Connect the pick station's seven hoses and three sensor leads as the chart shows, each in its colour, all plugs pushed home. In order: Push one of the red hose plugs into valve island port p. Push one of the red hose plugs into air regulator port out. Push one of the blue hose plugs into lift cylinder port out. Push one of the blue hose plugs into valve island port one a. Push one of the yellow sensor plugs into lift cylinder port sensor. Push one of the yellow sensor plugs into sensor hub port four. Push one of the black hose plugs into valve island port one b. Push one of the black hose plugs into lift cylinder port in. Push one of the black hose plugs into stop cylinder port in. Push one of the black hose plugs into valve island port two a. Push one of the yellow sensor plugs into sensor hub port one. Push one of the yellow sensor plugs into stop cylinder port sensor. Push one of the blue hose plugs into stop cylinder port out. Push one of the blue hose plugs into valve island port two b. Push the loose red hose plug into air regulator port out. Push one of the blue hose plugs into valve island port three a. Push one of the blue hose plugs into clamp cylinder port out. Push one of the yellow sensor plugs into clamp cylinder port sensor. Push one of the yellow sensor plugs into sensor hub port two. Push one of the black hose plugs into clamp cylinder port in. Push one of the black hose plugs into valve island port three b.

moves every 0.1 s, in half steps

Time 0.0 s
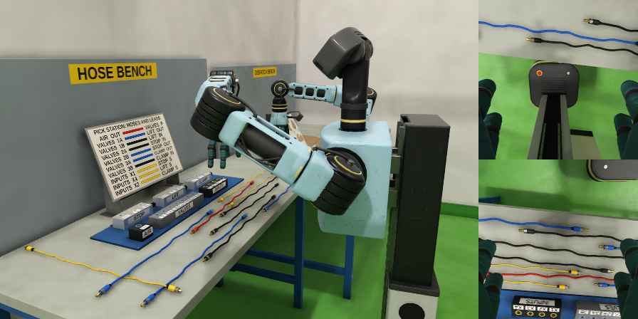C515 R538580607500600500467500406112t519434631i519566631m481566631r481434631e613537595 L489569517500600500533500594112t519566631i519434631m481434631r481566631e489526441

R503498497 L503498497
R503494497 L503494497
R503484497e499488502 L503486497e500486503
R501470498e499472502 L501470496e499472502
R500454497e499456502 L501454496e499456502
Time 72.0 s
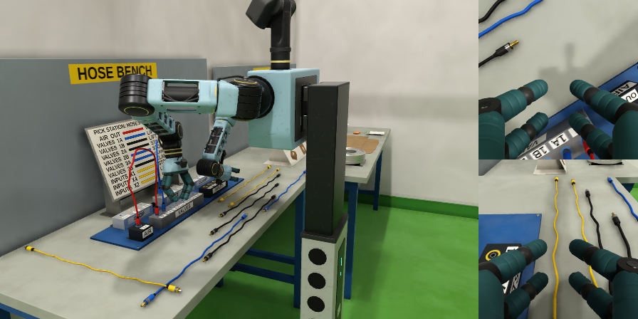C515 R490621644540539583590500456020t519482631i519518631m481518631r481482631e498542640 L447610548510596476412497452019t519518631i519482631m481482631r481518631e435520495

R502504501 L488512461463556485500
R502504501 L485516462462556489500
R503504500 L484518463461554491500
R503504500 L481520464458554494500
R500504500 L480520465457554498500
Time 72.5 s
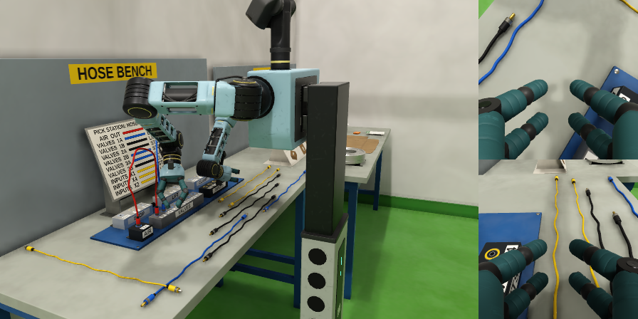C515 R490622644540539583590500456020t519482631i519518631m481518631r481482631e498542639 L443613539503584447400499492019t519518631i519482631m481482631r481518631e435523506

R500504500 L478524467456554503500
R500504500 L477526468457552506500e513538563
R501504498 L477528468454550509500e516546560
L477530468453550513500e522550565
R500502497 L477530471456546516500
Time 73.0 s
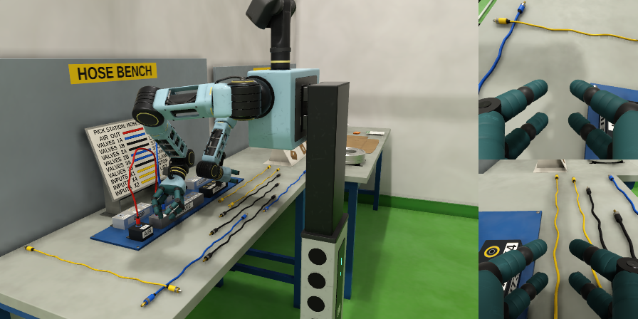C515 R490623644540539583590500456020t519482631i519518631m481518631r481482631e498543639 L437618532476562425405500531020t519518631i519482631m481482631r481518631e438531519

R500500497 L479528475459540518500
L484524482468532517500
L490520487476524514500
L495512493487514510500
hold
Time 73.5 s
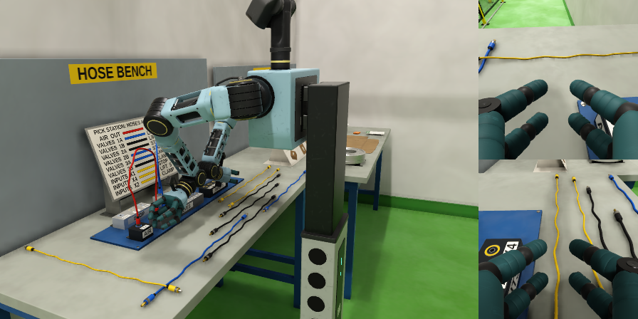C515 R489623644540540583590500456020t519482631i519518631m481518631r481482631e498543638 L433623528454540421414501551020t519518631i519482631m481482631r481518631e443539529

hold
R501500498 L501498498
hold
hold
B500496500
R501498498 B500489500
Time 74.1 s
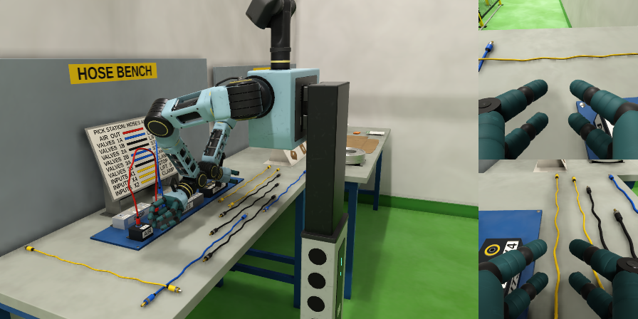C515 R489623644540539583590500456020t519482631i519518631m481518631r481482631e498544639 L432623528452539421414500552020t519518631i519482631m481482631r481518631e443539529

B500480500
R505500504500500500500 B500471500
B500463500
B501456500
R503500503 B501450500
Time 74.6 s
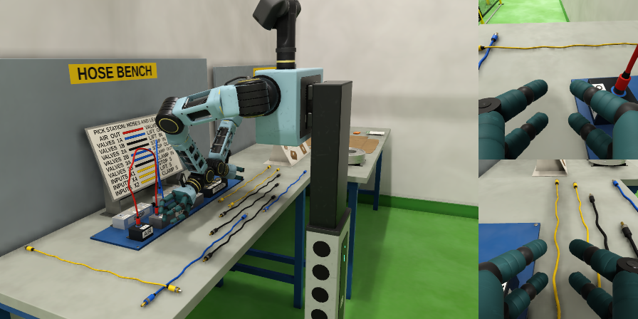C515 R496623658540539583590500456020t519482631i519518631m481518631r481482631e504544653 L439623542452539421414500552020t519518631i519482631m481482631r481518631e450539544

B501444500
B500439500
B500436500
B500433500
B501431500
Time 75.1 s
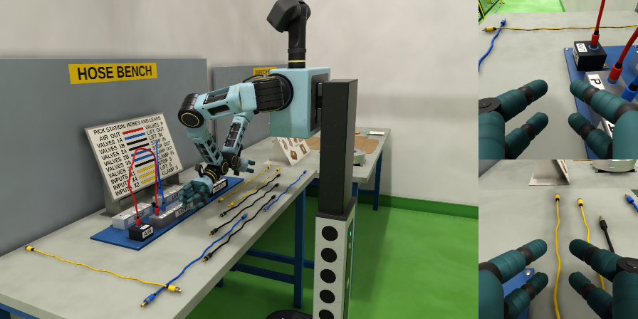C515 R510623687540539583590500456020t519482631i519518631m481518631r481482631e518544681 L453623571452539421414500552020t519518631i519482631m481482631r481518631e464539572

B501431500
B501432500
B500433500
B500436500
B500440500
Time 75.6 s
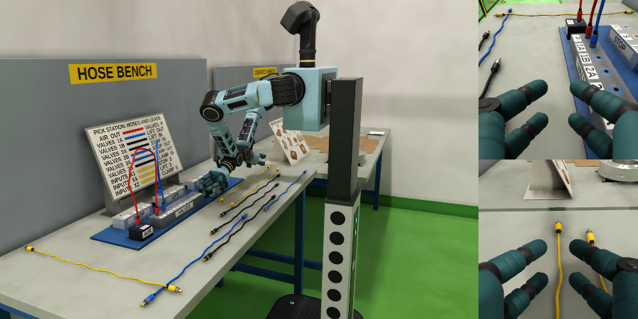C515 R525623718540539583590500456020t519482631i519518631m481518631r481482631e533544712 L468623602452539421414500552020t519518631i519482631m481482631r481518631e479539603

B501445500
B501451500
B500458500
B500465500
B500472500
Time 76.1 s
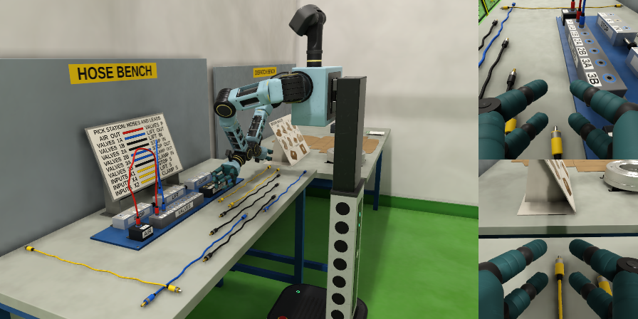C515 R535623740540539583590500456020t519482631i519518631m481518631r481482631e543544734 L478623624452539421414500552020t519518631i519482631m481482631r481518631e489539625

B500481500
B500490500
hold
hold
hold
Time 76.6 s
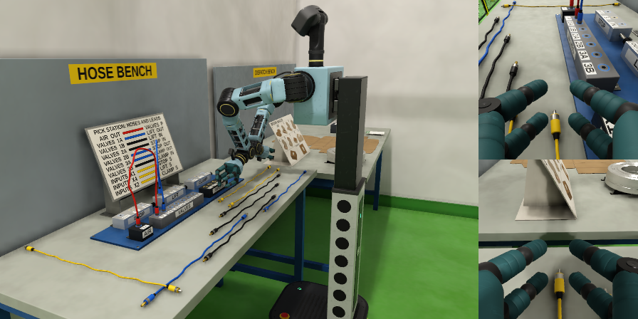C515 R537623745540539583590500456020t519482631i519518631m481518631r481482631e545544739 L480623629452539421414500552020t519518631i519482631m481482631r481518631e491539630

hold
hold
R505512504 L503510500
R506526505500498500500 L503526497500502500500
R506542505 L501544493
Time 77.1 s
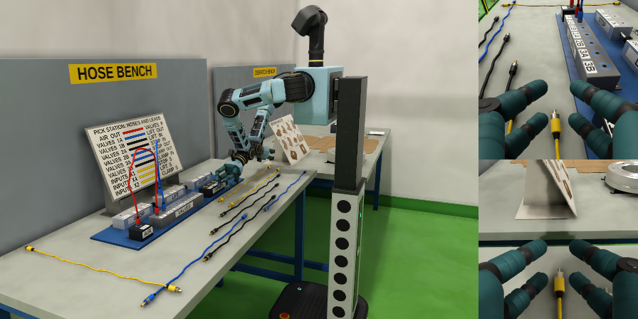C515 R537625745540539583590500456020t519482631i519518631m481518631r481482631e546545739 L480624629452539421414500552020t519518631i519482631m481482631r481518631e492541630

R506550505 L504552493e516548500
R505552504 L502552494500502500500e515554491
R503548503 L503548497e514554486
R503538500 L501538498e513546485
R503526500 L501528498e510534488
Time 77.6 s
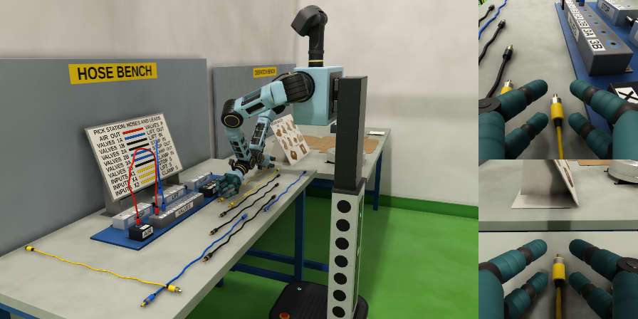C515 R538635746540539583590500457020t519482631i519518631m481518631r481482631e547553734 L480635628452539421415500552020t519518631i519482631m481482631r481518631e495551629

R503516500
hold
hold
hold
hold
Rt500505500i500496500m500496500r500505500 Lt500494500i500505500m500504500r500495500
